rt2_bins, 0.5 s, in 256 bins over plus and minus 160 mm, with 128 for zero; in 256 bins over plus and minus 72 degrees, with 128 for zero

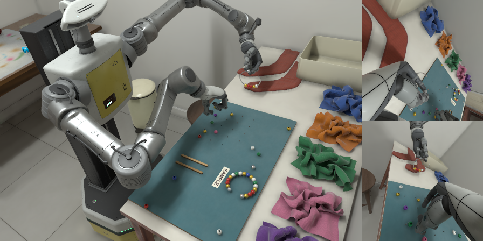R 542 93 64, 8 3 -100, 66 75 7, 10, tips 17 32 122, 18 70 124, 7 47 80, -11 43 72. L 603 308 139, 1 -98 -17, -58 -14 80, 1, tips 17 -39 134, 17 -63 135, 7 -49 68, -11 -47 60. Camera 888 -717 786, -41 64 -65, 89 45 -11

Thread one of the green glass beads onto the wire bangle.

0 121 118 123 127 132 127 230 128 128 128 128 128 128 128 128 128 128 128 128 128 128 128 128 128 128 255 128 128 128 128 128 128 128 128 128 128 128 128
